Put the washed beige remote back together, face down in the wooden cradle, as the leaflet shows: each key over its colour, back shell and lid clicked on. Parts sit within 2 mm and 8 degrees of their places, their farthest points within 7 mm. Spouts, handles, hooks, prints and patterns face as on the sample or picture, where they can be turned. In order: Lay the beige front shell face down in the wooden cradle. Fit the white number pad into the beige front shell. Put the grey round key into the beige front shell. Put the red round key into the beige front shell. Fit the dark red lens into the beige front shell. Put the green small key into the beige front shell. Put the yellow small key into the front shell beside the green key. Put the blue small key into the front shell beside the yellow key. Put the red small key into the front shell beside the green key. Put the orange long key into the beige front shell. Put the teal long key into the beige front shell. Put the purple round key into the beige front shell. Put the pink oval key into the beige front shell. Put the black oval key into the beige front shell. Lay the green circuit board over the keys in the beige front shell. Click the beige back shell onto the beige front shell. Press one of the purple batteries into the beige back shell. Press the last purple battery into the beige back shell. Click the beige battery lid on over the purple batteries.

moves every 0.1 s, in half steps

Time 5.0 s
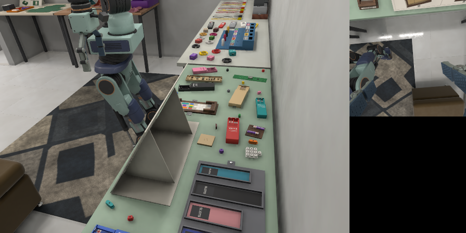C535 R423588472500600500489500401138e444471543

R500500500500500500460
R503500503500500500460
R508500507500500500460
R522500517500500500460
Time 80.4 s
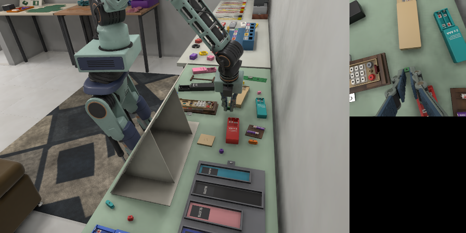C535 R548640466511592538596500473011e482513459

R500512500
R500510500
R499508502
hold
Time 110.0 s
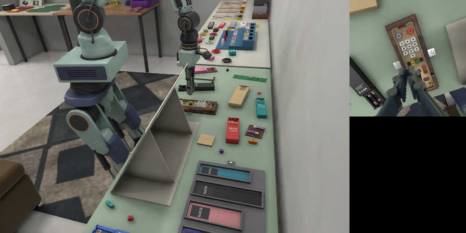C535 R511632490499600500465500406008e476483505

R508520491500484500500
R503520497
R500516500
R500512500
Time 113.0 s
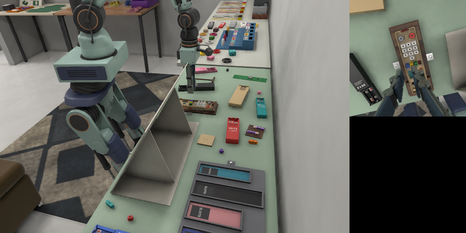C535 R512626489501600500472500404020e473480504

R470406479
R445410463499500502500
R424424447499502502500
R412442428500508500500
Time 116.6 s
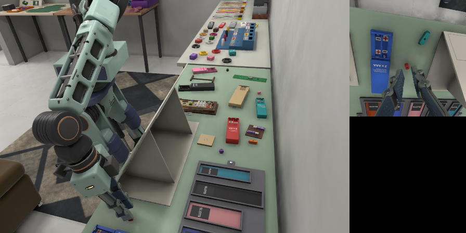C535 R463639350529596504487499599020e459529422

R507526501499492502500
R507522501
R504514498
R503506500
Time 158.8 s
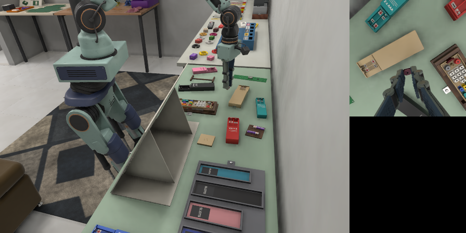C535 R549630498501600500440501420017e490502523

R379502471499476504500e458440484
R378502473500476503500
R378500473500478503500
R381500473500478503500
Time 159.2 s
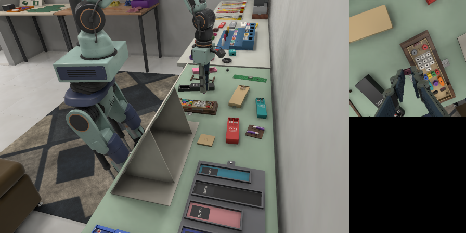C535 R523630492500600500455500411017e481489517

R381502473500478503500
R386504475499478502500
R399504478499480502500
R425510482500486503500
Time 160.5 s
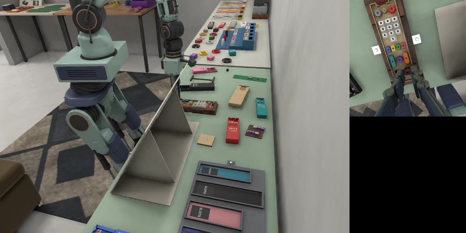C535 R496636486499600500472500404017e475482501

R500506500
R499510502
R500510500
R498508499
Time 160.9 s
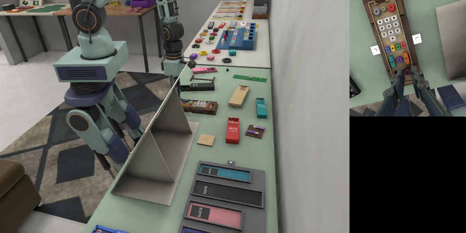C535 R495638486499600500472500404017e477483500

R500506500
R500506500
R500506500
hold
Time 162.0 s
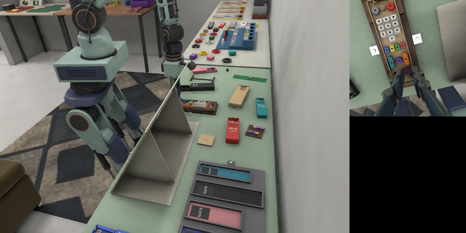C535 R495640486499600500472500404021e478484498

hold
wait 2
R500492500
R500484500
R500474500
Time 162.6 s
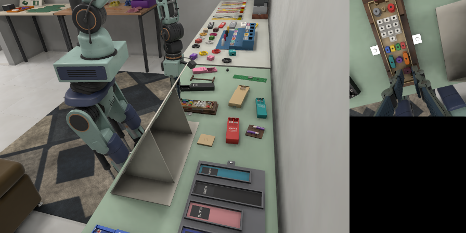C535 R495638486500600500472500404021e476483499

R503470505500498500500
R514474517499492502500
R526482534499482502500
R546490559500468500500
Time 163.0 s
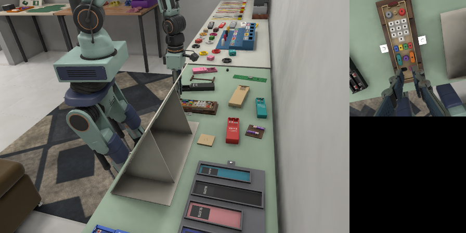C535 R499632490499600500479500402021e472480507

R563498579500458500500e507514562
R574500594500452500500e513522567
R578500600500448500500e512524559
R581500602501446498500e515528550
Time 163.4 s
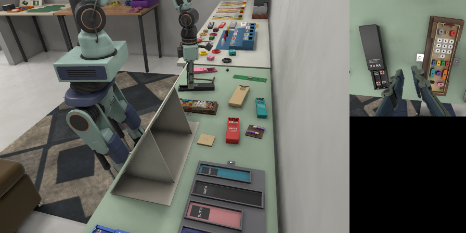C535 R514632509499600499514499401021e474484520

R581500605501446498500e519532546
R579500601501448498500e520534541
R581500602501448498500
R581500602501448498500
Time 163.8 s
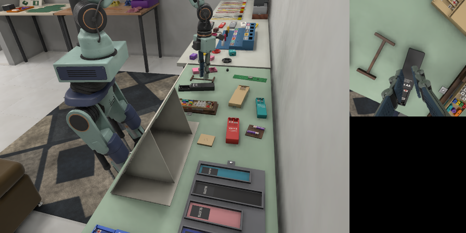C535 R531632532499600499552500415021e479492530

R582500601501446498500
R581500602501446498500
R581500602501448498500
R582500601501448498500
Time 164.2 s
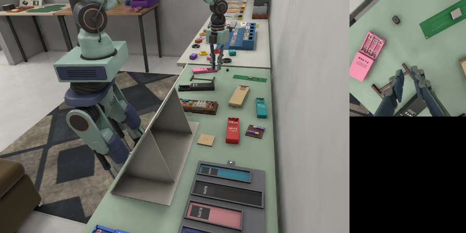C535 R547632551499600499579500438021e486504537

R579502595501450498500
R569508585503456497500
R556512570503464497500
R537516543503478497500
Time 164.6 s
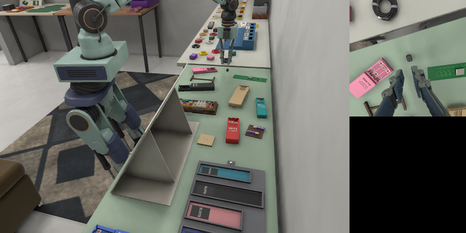C535 R564633572499600499596501473021e493523542

R520518523503488497500
R509514508
R503510503
hold
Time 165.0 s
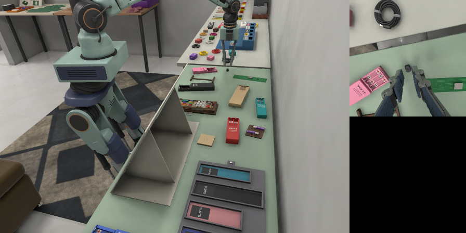C535 R566637575500600499598500478021e495528542

hold
hold
R500510500
R500522500502500501500
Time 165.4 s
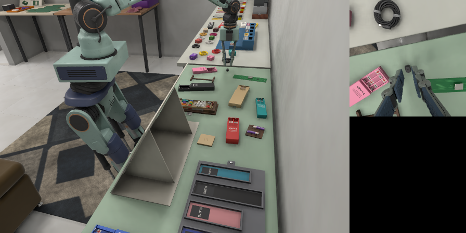C535 R566638575500600500598500478021e495528542

R500528500
R500526500
R500520500
R500512500
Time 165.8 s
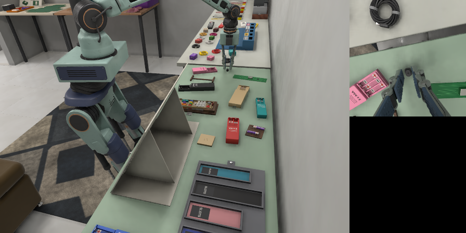C535 R566643575500600500598500478021e496532542

R500506500
hold
hold
hold
R503500500500500500488
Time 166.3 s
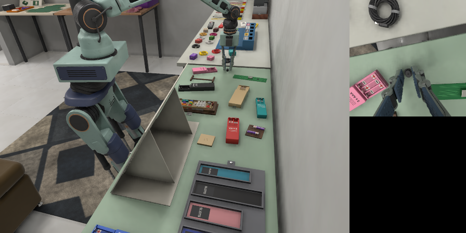C535 R566644575500600500598500478021e496533542

hold
R500500500
hold
R500500500500500500497
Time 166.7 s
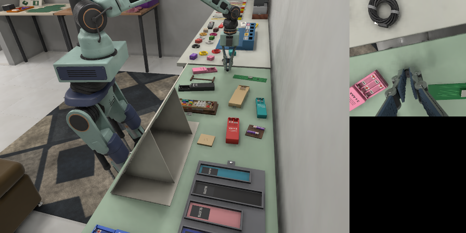C535 R567644575500600500598500478010e496533542

R500500500
hold
hold
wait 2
R500486500
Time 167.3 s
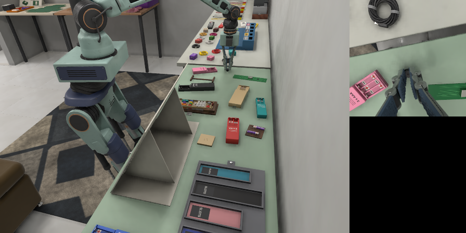C535 R567644575500600500598500478010e496533542

R500470500
R498454499e491472508
R495448496e488464505
R485454484e485448492
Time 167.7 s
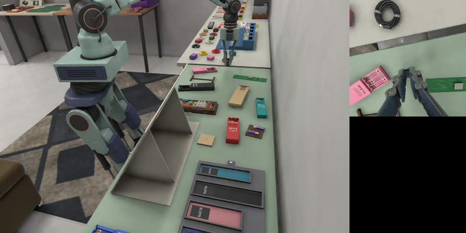C535 R566635575500600500598500478010e494526543

R471466464
R451482438499502502500
R435494419
R423500406500502500500
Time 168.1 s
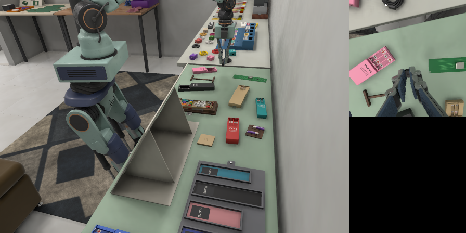C535 R556630563500600500597500477010e489510537

R418500402500502500500
R414500398499502502500
R414502398
R415502399499502502500
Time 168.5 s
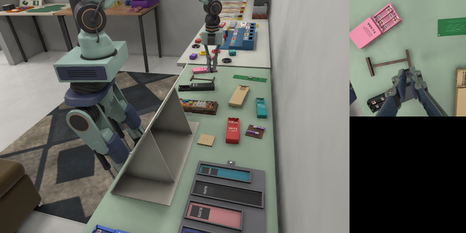C535 R538630541501600501597499476010e482494527

R417502401
R417500398499502504500
R418500402499502504500
R418502402499502502500
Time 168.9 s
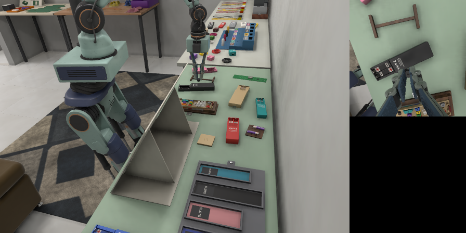C535 R520630519500600501597500474010e476484514

R417502401499502502500e474472448
R423500403499502502500e477476448
R430502413499502502500e481482446
R443510432e491492455
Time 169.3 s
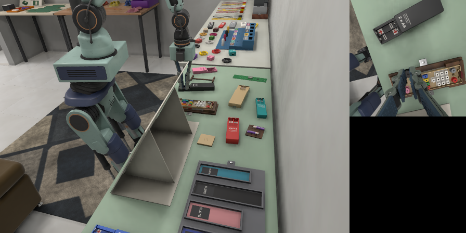C535 R503631499501600501596500473010e471479501

R460516454e504504469
R480520477e513510485
R494522492e520514496
R500518497e518514500
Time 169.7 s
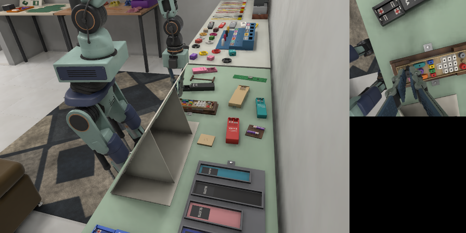C535 R497635492500600501596500473010e473480496

R501512498500502500500e513508501
R500506500e507504501
Re502502501
hold
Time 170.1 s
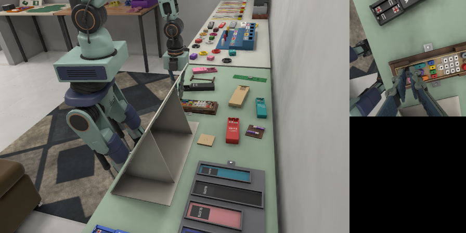C535 R497636492500600501596500472010e475481496

hold
R500504500
R500510500
R500510500
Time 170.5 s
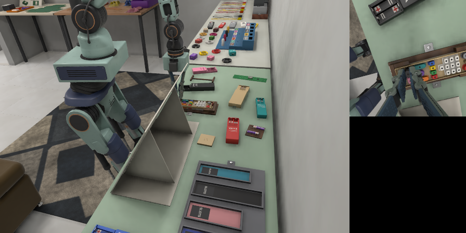C535 R498638492500600501596500472010e475482496

R500508500
R499506502
R499506502
R500504500
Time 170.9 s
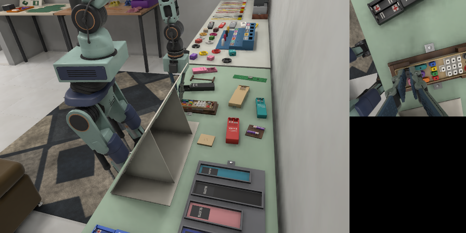C535 R497639492500600501596500472010e477483496

R500504500
hold
hold
hold
R500500500500498500504
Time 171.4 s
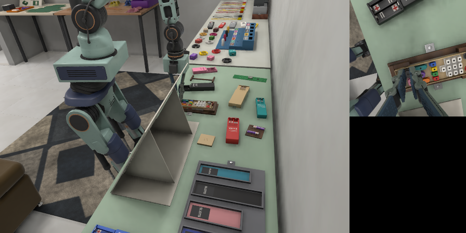C535 R497639492500600501596500472010e477484495

hold
R500500500500500500500
hold
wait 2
R500492500
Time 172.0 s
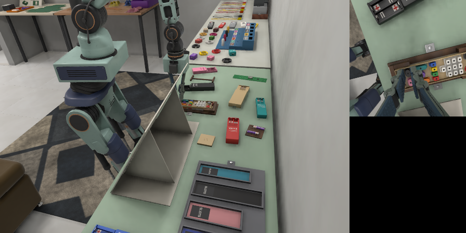C535 R497639492500600501596500473014e477484495

R500484500
R500476500
R504472501500502500500
R516474509500508500500
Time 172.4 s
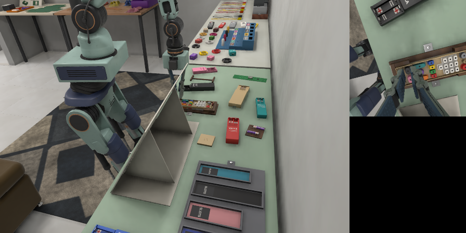C535 R498635493500600501596500472014e473480496

R533480521498518499500
R559490536498532499500
R583496551500544497500
R597500559500552497500
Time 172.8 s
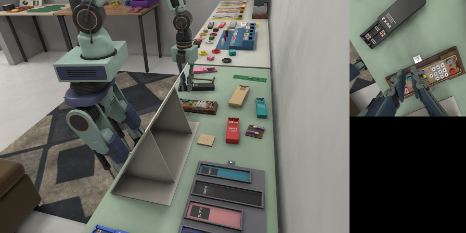C535 R510632500501600500587499451014e474481505

R603500564498556496500
R608500568500558494500
R608500568501558493500
R605500562502556494500
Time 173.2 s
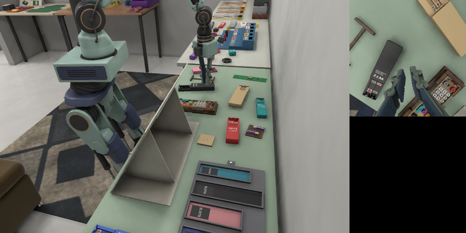C535 R533632514504600498559496419014e480490521

R606500564502558494500
R606500564501558493500
R606500567501558493500e524570564
R608500565504556493500e526578555
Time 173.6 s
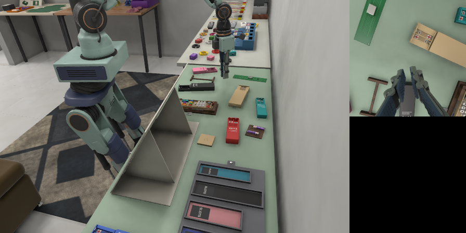C535 R556632528506600496519495402014e486504535

R606500564504556493500e530582542
R605502562502556491500
R605504562502556491500
R590510552504548493500
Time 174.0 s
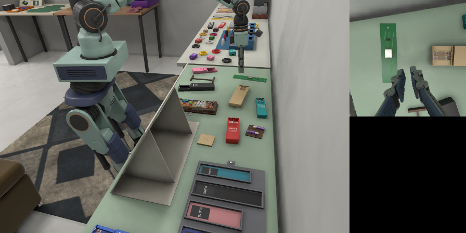C535 R579632542508600494477496403014e494525542

R574514540504538493500
R547520525504524493500
R525520511504510495500
R509514502503504497500
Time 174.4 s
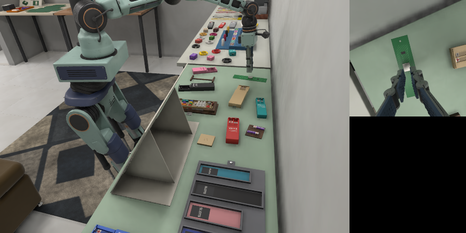C535 R590636548510599494458499409014e500541539

R504510498
R501506498
hold
hold
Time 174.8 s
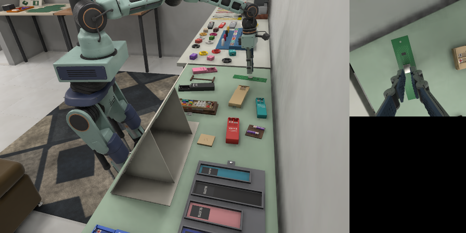C535 R590638548511599495458500409014e500541539

hold
R502504501500500500515
R502508501
R501512498
